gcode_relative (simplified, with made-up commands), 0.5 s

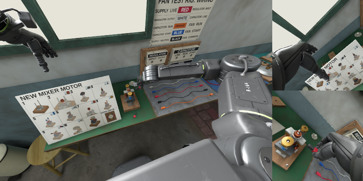R 514 -177 956, 1 0 -100, 100 3 1, 4, tips 13 28 104, 13 51 105, 5 38 53, -8 36 47, -19 35 43. L 500 177 1219, 0 0 -100, -100 0 0, 81, tips 13 10 103, 18 -89 104, 3 -90 105, -11 -90 102, -24 -88 86. Base. Camera 128 -24 1391, 63 -20 -75, -31 -95 0

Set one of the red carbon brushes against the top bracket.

T1 G91 G1 X1.3 Y2.1 Z-22.0 A0.0 B0.1 C-1.7 S0.0
T2 G91 G1 X0.1 Y0.2 Z-0.1
